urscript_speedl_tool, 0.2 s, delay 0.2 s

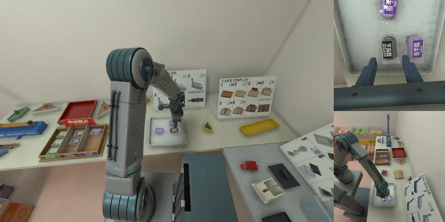R 50 630 501, 0 100 -1, -11 1 99, 46. Base. Head -86 46. Camera 723, 0 72 70, 100 0 0

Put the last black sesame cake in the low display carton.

speedl(in_tool([0.001, 0.001, 0.002, 0.00, 0.00, 0.00]), a=5)
rq_move(149)
set_base([0.000, 0.000, 0.00])
set_head([0.00, 0.00])
